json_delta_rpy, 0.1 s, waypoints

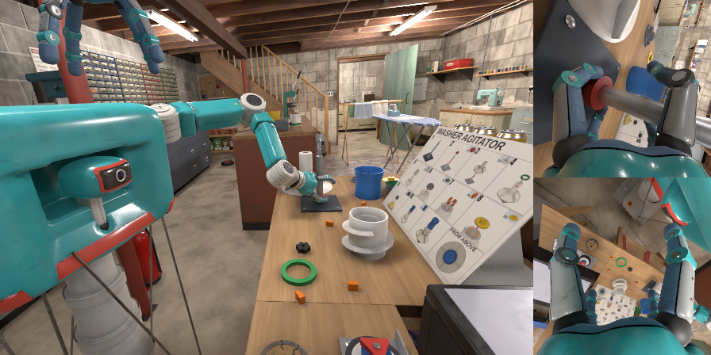R 287 -48 445, 0 0 -100, 0 100 0, 126, tips 0 -73 123, 72 0 123, 0 72 123, -72 0 123. L 483 532 57, 50 72 -48, -39 68 62, 78, tips 0 50 123, 41 0 123, 0 -41 123, -50 0 123. Base. Camera 588 -310 380, -34 89 -30, 94 33 -8

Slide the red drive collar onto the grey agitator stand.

{"right": {"position": {"x": 0.1, "y": -0.4, "z": 0.1}}, "left": {"position": {"x": -0.1, "y": 0.0, "z": -0.1}, "grip": 0.67, "thumb": {"thumb_x": 0.0, "thumb_y": 0.7, "thumb_z": 0.0}, "index": {"index_x": 7.9, "index_y": 0.0, "index_z": 0.3}, "middle": {"middle_x": 0.0, "middle_y": -7.9, "middle_z": 0.3}, "ring": {"ring_x": -0.4, "ring_y": 0.0, "ring_z": 0.0}}}
